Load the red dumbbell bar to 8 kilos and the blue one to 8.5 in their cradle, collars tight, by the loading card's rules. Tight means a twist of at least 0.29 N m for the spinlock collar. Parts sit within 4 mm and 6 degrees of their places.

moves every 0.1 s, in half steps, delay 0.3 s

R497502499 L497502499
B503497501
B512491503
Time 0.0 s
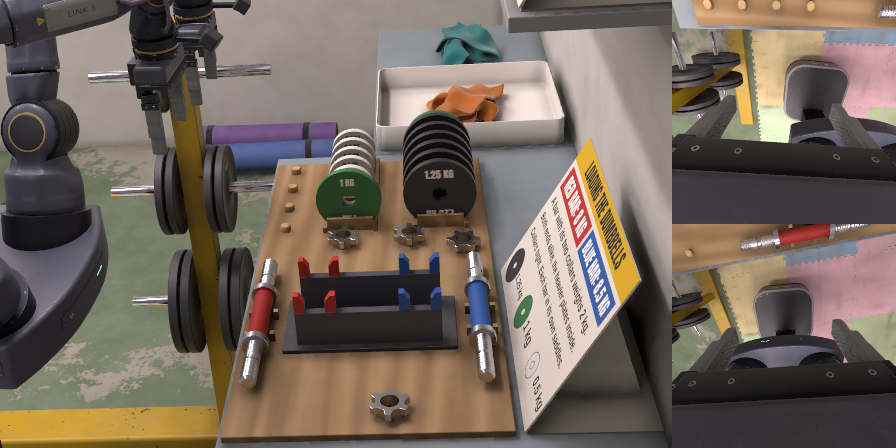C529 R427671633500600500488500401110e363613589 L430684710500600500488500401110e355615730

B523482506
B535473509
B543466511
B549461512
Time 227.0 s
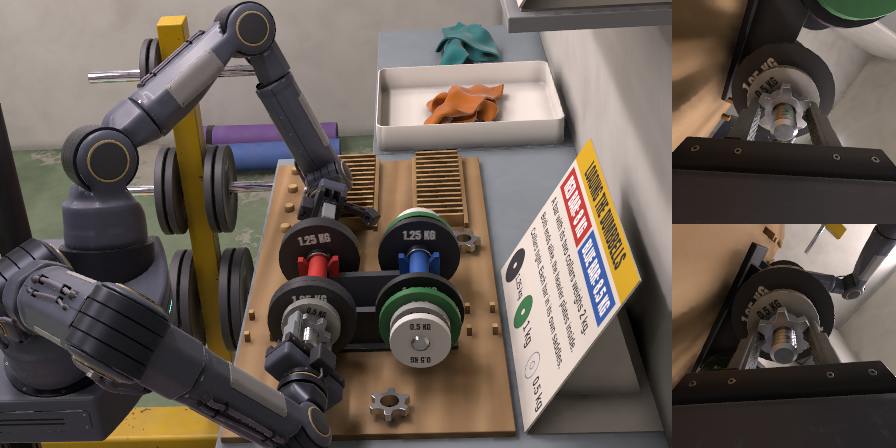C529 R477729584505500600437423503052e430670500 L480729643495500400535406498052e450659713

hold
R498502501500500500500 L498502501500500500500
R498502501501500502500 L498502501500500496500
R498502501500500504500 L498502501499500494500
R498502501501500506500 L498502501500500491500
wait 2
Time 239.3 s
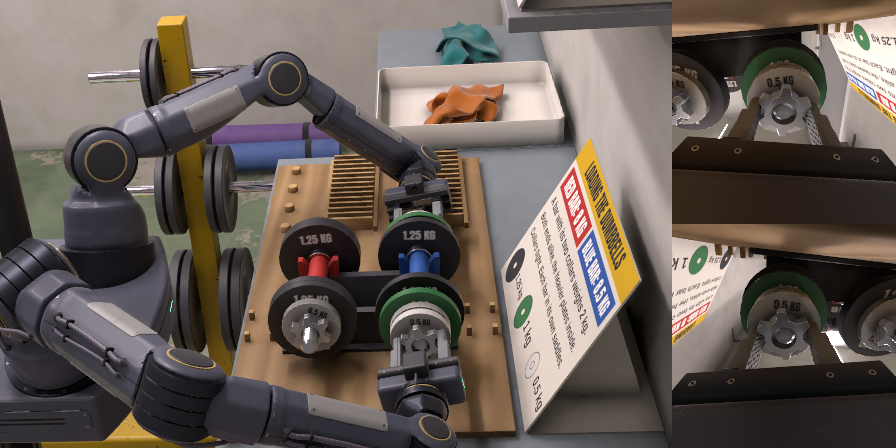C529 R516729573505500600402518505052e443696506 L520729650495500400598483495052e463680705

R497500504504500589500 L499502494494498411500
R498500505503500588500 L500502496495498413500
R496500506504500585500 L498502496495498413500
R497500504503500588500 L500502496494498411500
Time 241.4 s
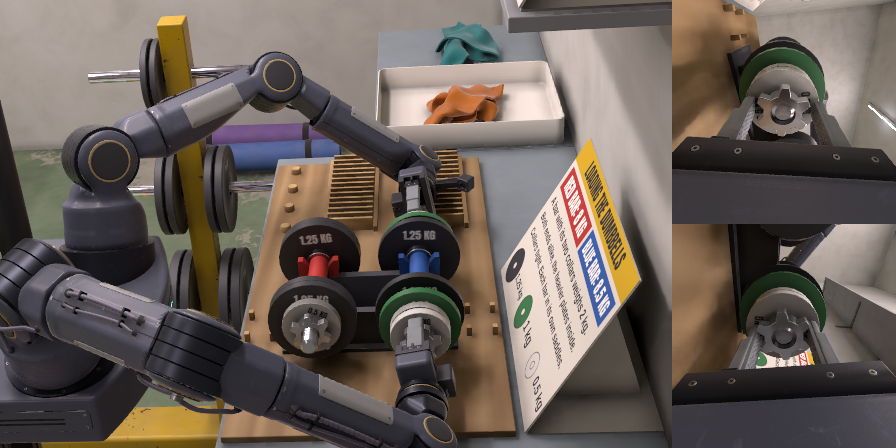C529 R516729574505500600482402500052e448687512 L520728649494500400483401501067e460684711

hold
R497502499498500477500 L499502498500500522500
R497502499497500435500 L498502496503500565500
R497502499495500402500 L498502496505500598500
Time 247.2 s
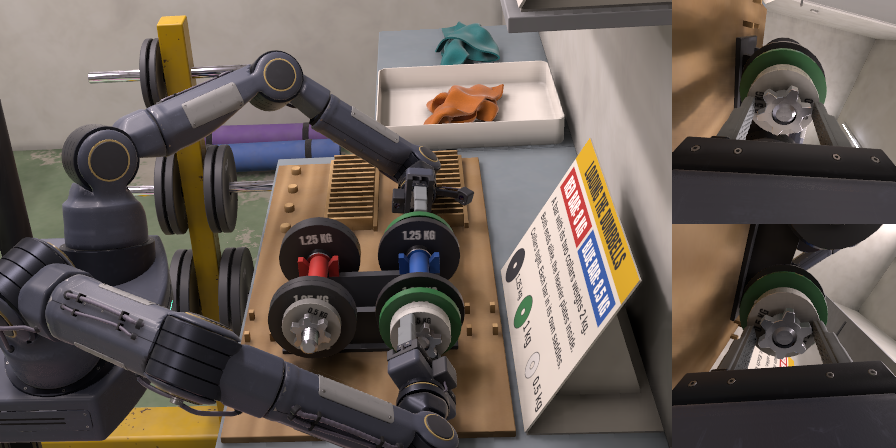C529 R517729574505500600455411503067e447688511 L520729649495500400512401499067e460683710

R498500501495500389500 L497502499505500611500
R498500501495500389500 L497502499505500611500
R497500499495500389500 L497500499505500611500e509488478
R497502499495500389500 L498500501505500611500
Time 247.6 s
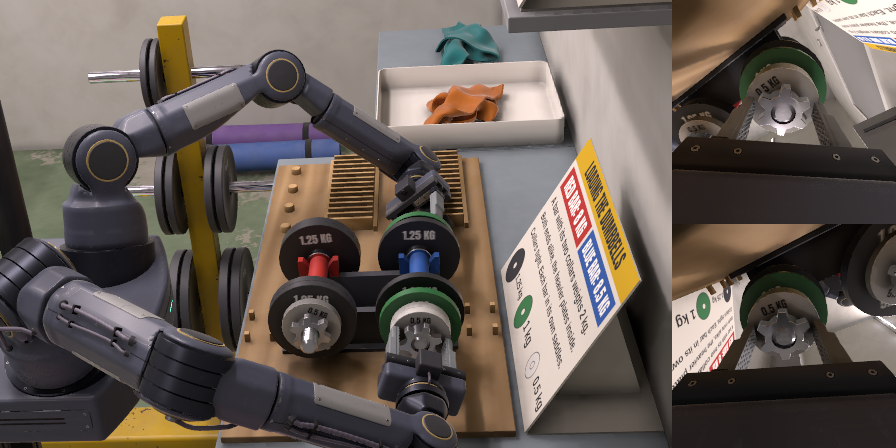C529 R516729574505500600403478505067e445692508 L520729649495500400584446496067e462681707

R498502501494500387500 L500500500505500611500
R498500501494500392500 L498500501506500608500
R498500501493498390500 L498502501506500608500
R497502499494498387500e491532495 L497500499506500613500
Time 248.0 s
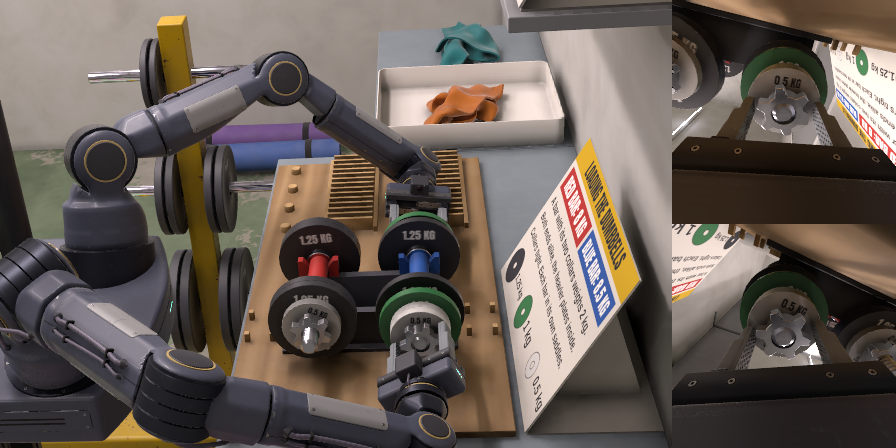C529 R516729574505500600416554505067e442697505 L520729649495500400597522495067e463679703

R498502501494500387500 L498502501506500613500
R498502501497500412500 L498502501505500587500
R498500501498500454500 L497500499501500544500
L497502499500500513500
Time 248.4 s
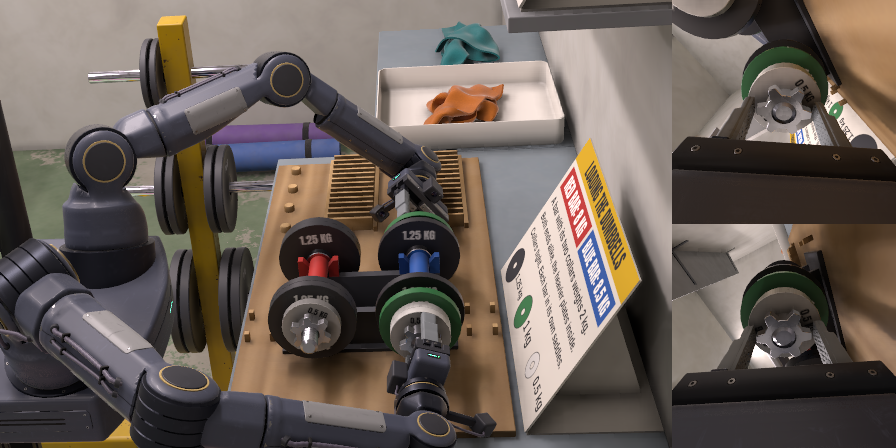C529 R516729574505501600478598500067e441703504 L520729649495500400554584497067e464678701

hold
R497500499501500502477 L498502501500500500477
hold
R498500501500500500500 L498500501
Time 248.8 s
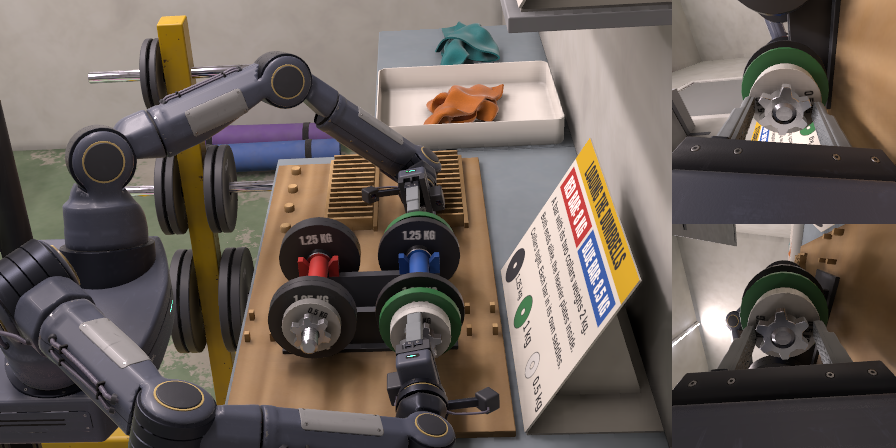C529 R516729574505500600518598499067e439706504 L520729649495500400517599499067e465678700

hold
R498502501
hold
R498502501501500524500 L498500501499500476500
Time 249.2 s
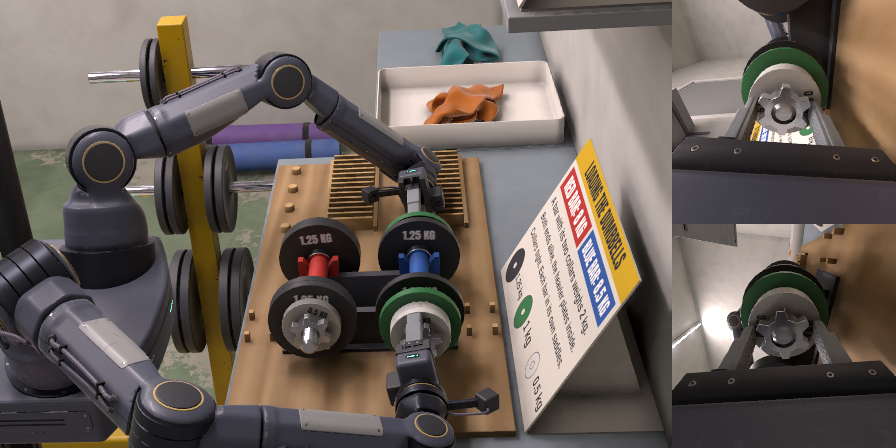C529 R516729574505500600517598499060e439706504 L520729649495500400517599499053e465678700

R498502501503500565500 L498500501497500435500
R498502501505500598500 L500500500495500402500
R498502501504500609500 L500500500495498389500
R498502501505500611500 L500500500494498387500e498498505
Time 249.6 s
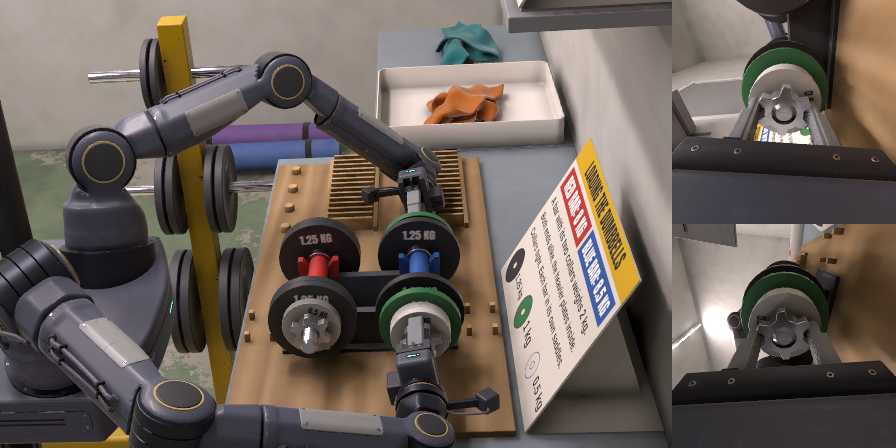C529 R516729574505500600517599499052e439706504 L520729649495500400518598499052e465678700

R498502501505500611500e508472507 L500500500495498389500
R498502501505500611500 L500500500495498389500
R498502501505500611500 L500500500495498389500
R498502501505500611500 L500500500494498387500
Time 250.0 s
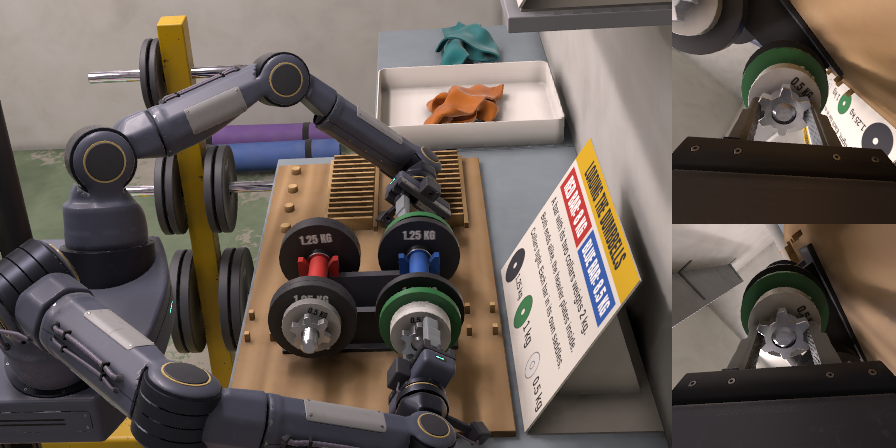C529 R516729574505500600444583503052e442700505 L520729648494500400581558495052e464679702

R498502501504500609500 L500500500493498390500
R498502501504500609500 L498500501493498390500
R498502501504500614500 L500500500494500387500
R498502501504500612500e513478514 L500500500494500387500
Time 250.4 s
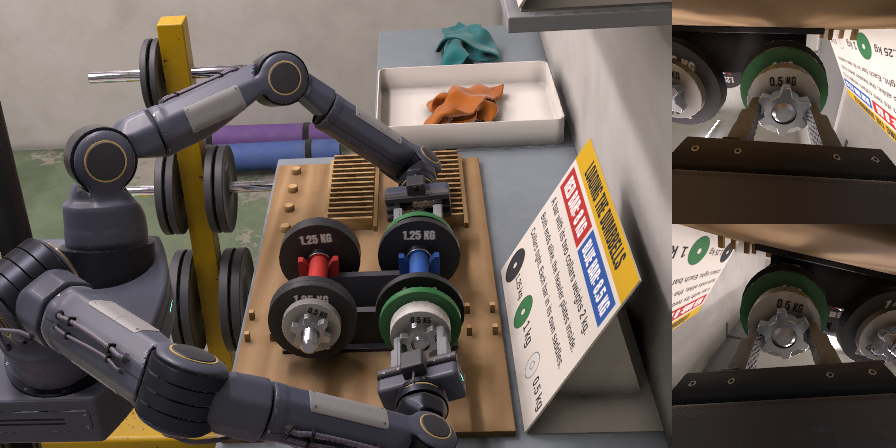C529 R516729575505500600402518505052e444695507 L520729648494500400598483495052e463680704

R498502501504498614500 L500500500494500387500
R498502501505498611500 L498500501493500390500
R498502501504498614500 L498500501494500387500
R498502501503498588500 L498500501494500411500
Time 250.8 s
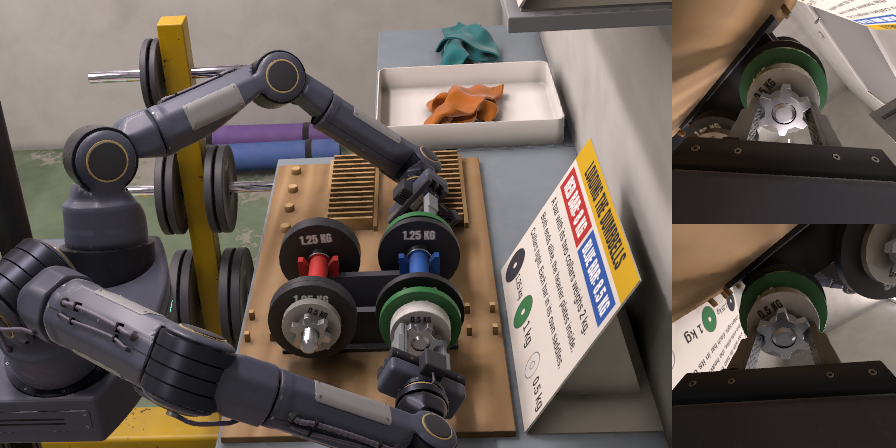C529 R516729575505500600413452505052e446690509 L520729648495500400566425496052e462681708

R498502501501500544500 L498500501498500454500
hold
R497502499498500501490 L498500501499500498500
hold
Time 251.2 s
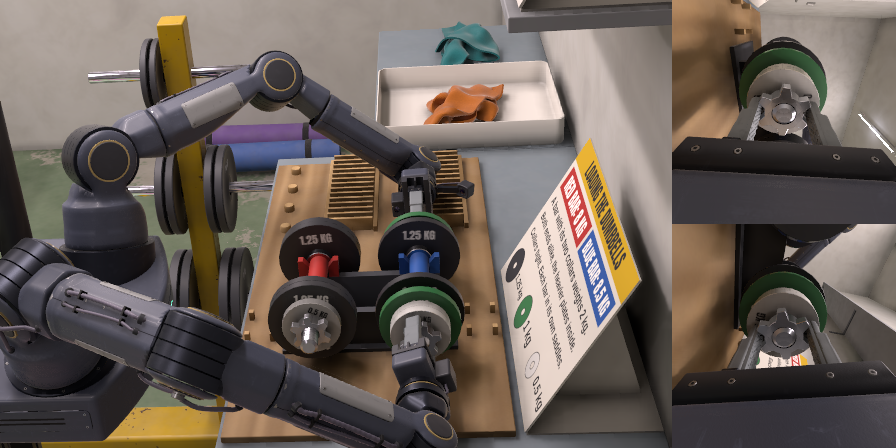C529 R516729575505500600477403501052e448686512 L520729648495500400489401500052e460683711

hold
hold
hold
R498502501500500500515 L498500501500500500515
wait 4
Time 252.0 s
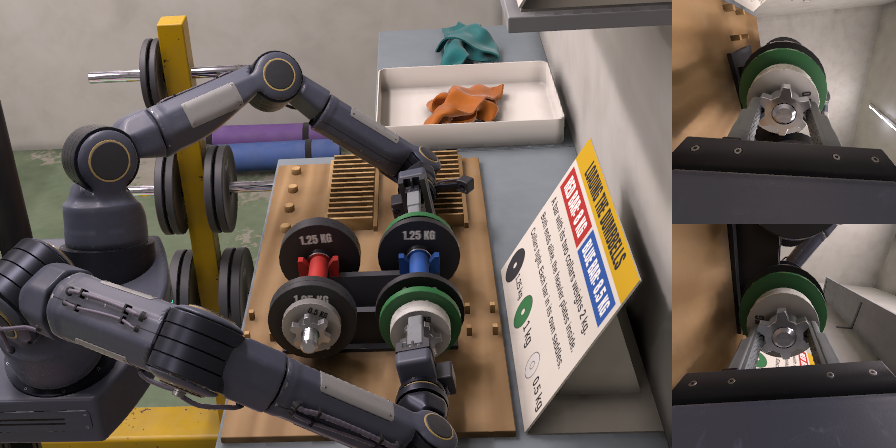C529 R516729575505500600482402501052e448686512 L520729648495500400483401501052e460683711

hold
R497500499498498477500 L497502499500500522500
R497500499495498436500 L497502499503500565500
R498500501495500402500 L497502499505500598500
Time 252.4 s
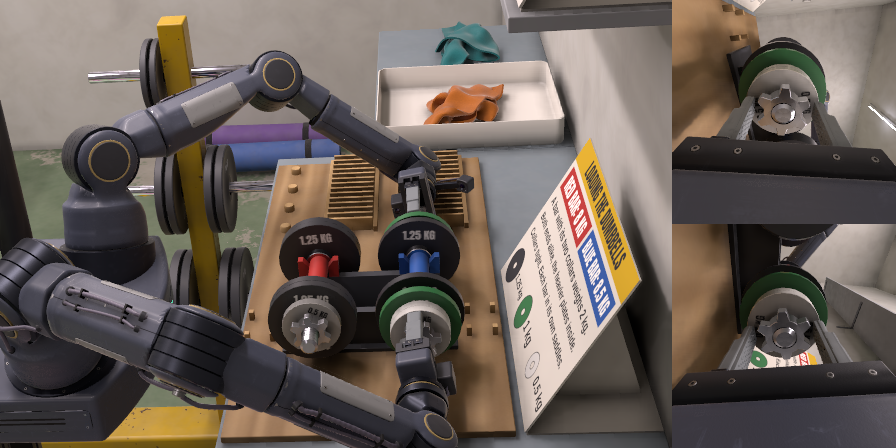C529 R516729575505500600482402501067e448686512 L520728648495500400483401501067e460683711

R498502501496500391500e488520484 L500500500506500608500
R497502499496500388500 L498502501505500611500
R499502498495500389500 L498500501505500611500
R497500499494500387500 L497500499505500611500
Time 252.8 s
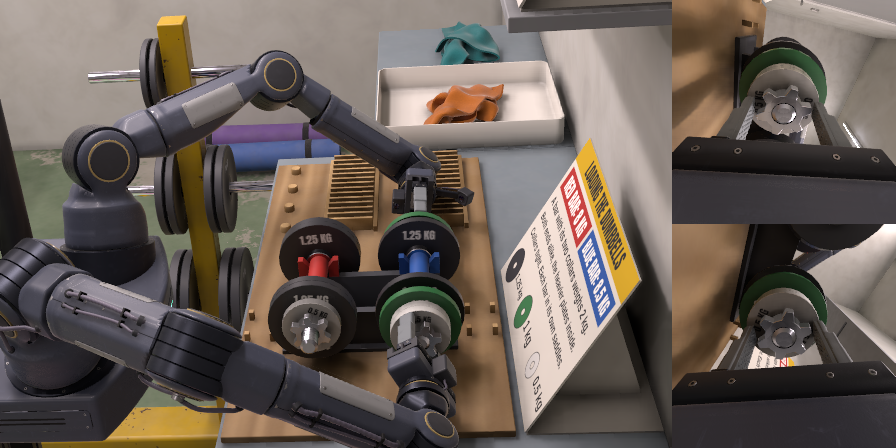C529 R516729575505501600447415503067e447687511 L520729648495500400521402499067e461682710

R498500501495500389500 L497500499505500611500
R498502501494500387500 L499502498506500613500
R498502501495500389500e490526489 L498502501505500611500e508490480
R497500499496500391500 L498502501504500609500
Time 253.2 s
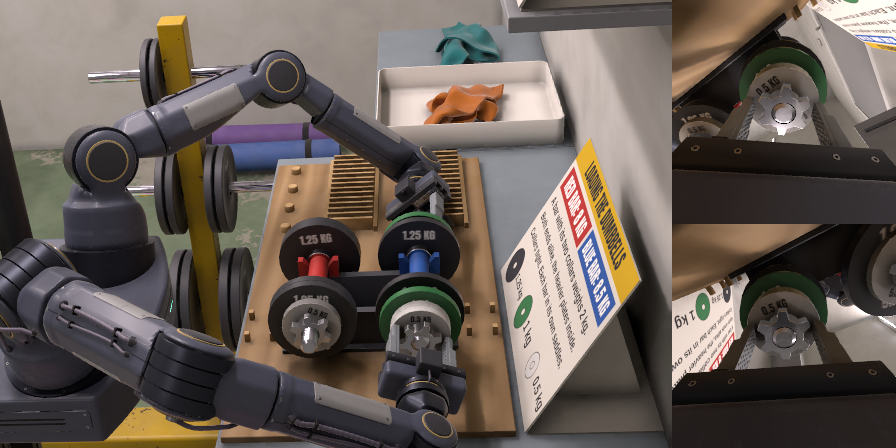C529 R517729575505500600405468505067e445692508 L520729648495500400578437496067e462681707

R497500499495500389500 L497500499505500611500
R498500501493500390500 L498500501507500610500
R498502501494498387500 L498500501505500611500
R498502501494498387500e491534495 L498502501505500611500
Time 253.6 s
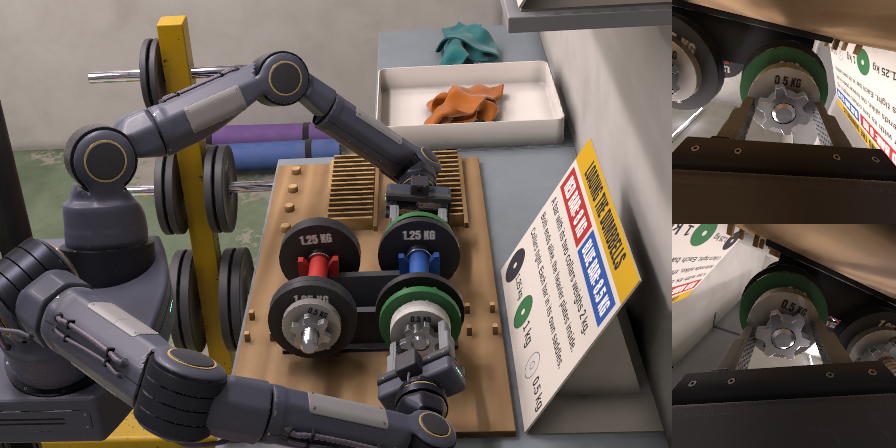C529 R516729575505500600416553504067e443697506 L520729648495500400598521495067e463679703

R498502501496500391500 L497502499505500611500
R498500501495500413500 L497500499506500589500
R497500499497500453500 L497500499502500546500
L498502501
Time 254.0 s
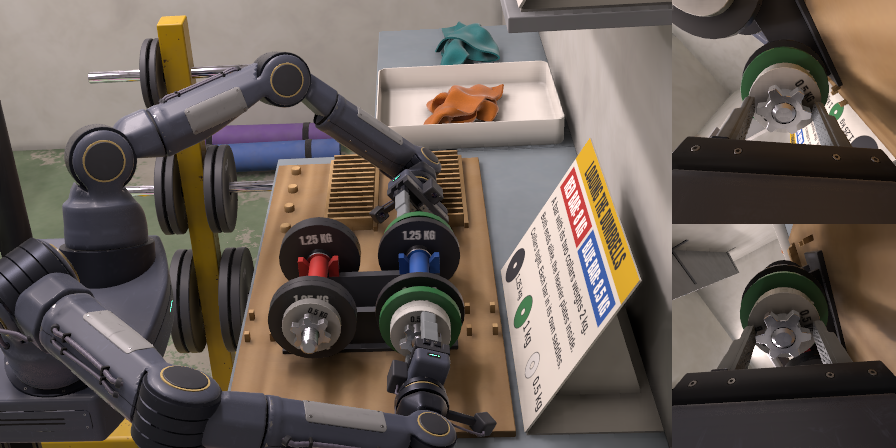C529 R516729575505500600478598501067e441703504 L520729648495500400554584497067e464679701

hold
R498500501501500502477 L498500501500500500477
hold
hold
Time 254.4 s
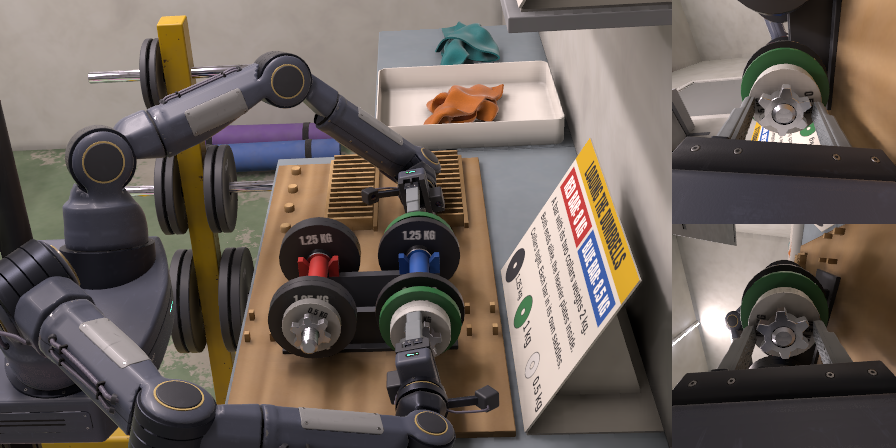C529 R516729575505500600518598499067e439706504 L520729648495500400517599499067e465678700

hold
R498502501
hold
R498502501500500522500 L498500501499500476500
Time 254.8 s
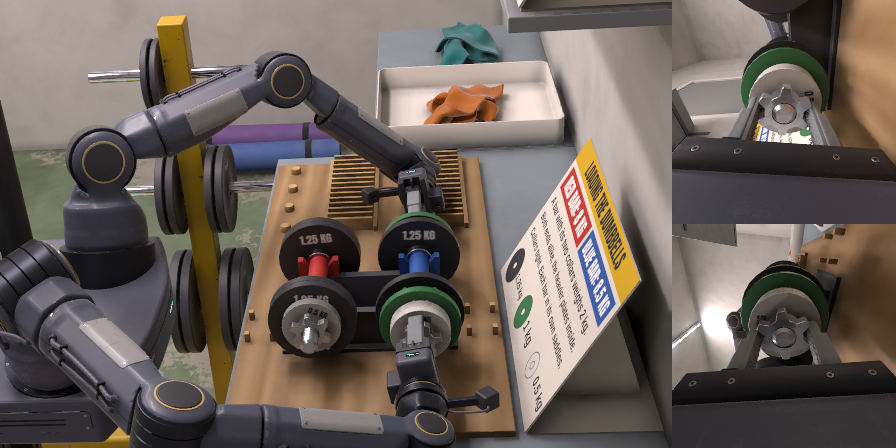C529 R516729575505500600517598499052e439706504 L520729648495500400517599499053e465678700

R498502501503500565500 L498500501497500435500
R498502501505500596500 L498500501495500402500e496498506
R498502501504500609500 L500500500495500389500
R498502501504500614500 L500500500494500387500
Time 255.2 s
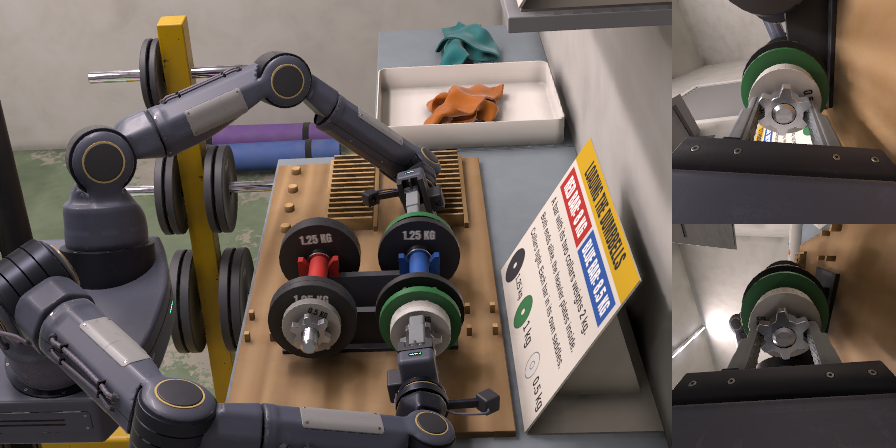C529 R516729575505500600507600500052e440706504 L520729648495500400528596498052e465678700

R498502501505500611500 L498500501495500389500
R498502501504500609500e512470510 L498500501495498389500
R498502501504500609500 L498500501495498389500
R498502501504500612500 L500500500495500389500
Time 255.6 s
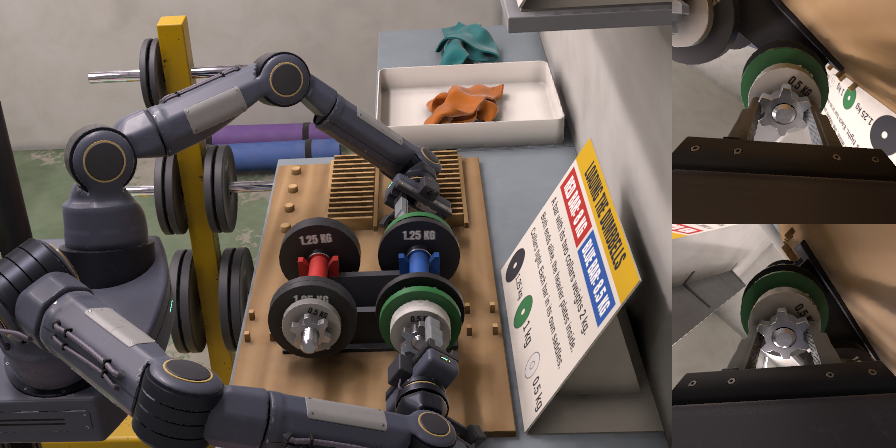C529 R516729575505500600435576503052e442700505 L520729648495500400587550495052e464679702

R498502501504500612500 L500500500494500387500
R498502501504500612500e510476511 L500500500494498387500
R498502501505500611500 L498500501494498387500e496502511
R498502501505500611500 L498500501495498389500
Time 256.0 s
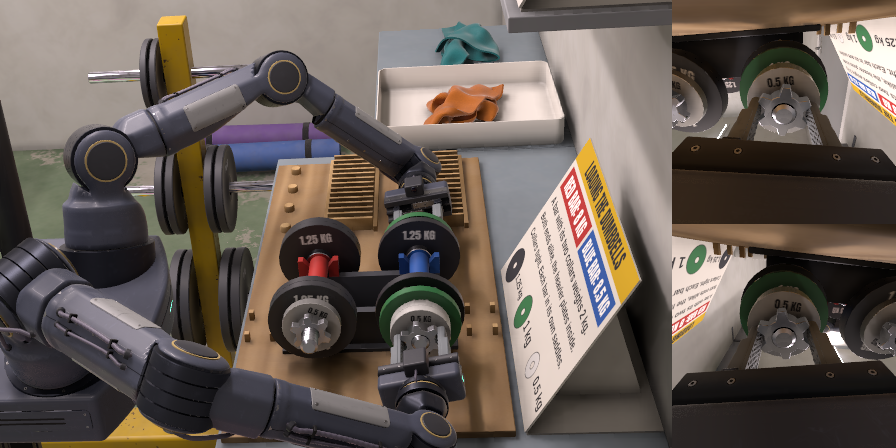C529 R517729575505500600400508505052e444694507 L520729647494500400597474495052e463680705

R498502501504498609500 L498500501493500390500
R498502501504498612500 L500500500494500387500
R498502501504498609500 L500500500493500390500
R498502501504500589515 L498500501494500411515
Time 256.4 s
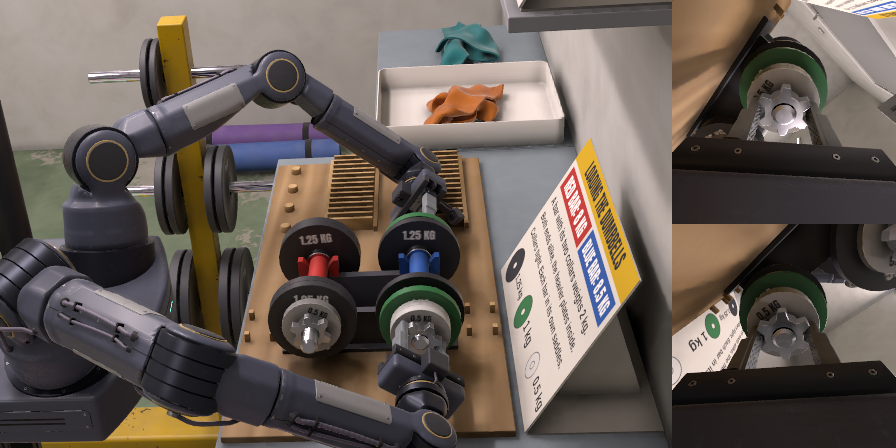C529 R517729576505500600417444504052e446690509 L520729647495500400558419497052e462681707

R498502501501498547500 L498500501498500454500
hold
L498500501499500498500
hold
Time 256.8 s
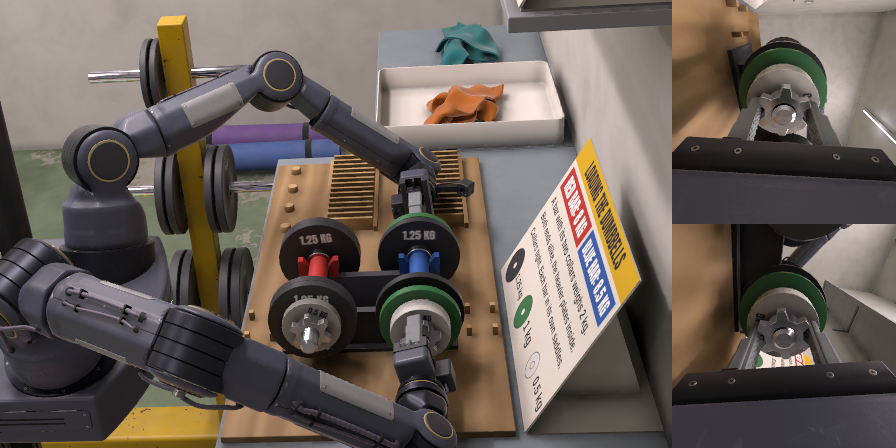C529 R517729576506500600480402501052e448686512 L520729647495500400485401501052e460683710

hold
R498500501499500476500 L497502499501500524500
R498500501497500435500 L497502499503500565500
R497502499496500402500 L497502499505500598500
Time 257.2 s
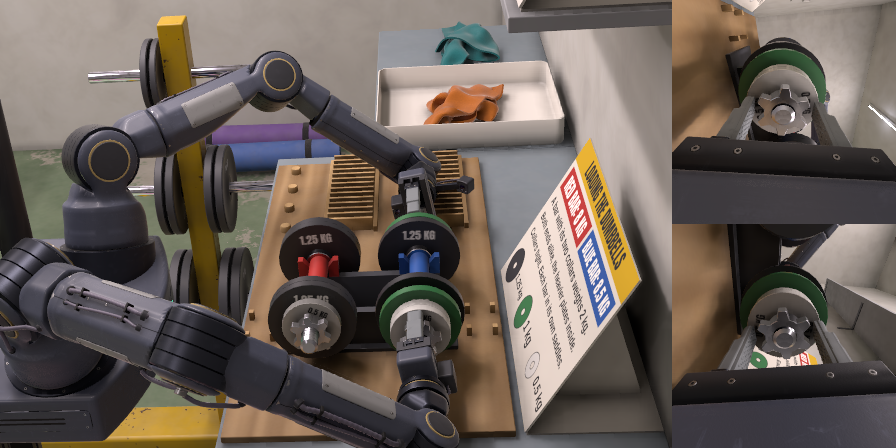C529 R517729576505501600483402501067e449686513 L520728647495500400483402501067e460683711

R497502499496500391500 L497500499506500608500
R497502499494500387500e487522482 L497500499506500613500
R498500501495500389500 L500500500505500611500
R497500499494500387500 L498502501505500611500
